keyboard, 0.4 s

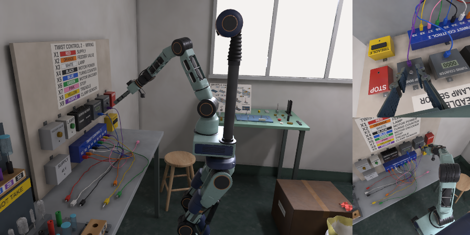R -386 435 1713, -77 64 7, -9 0 -100, 27. Base. Camera 744, 1 30 95, 100 -2 0

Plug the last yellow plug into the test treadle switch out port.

> d26 f5 s71 q10
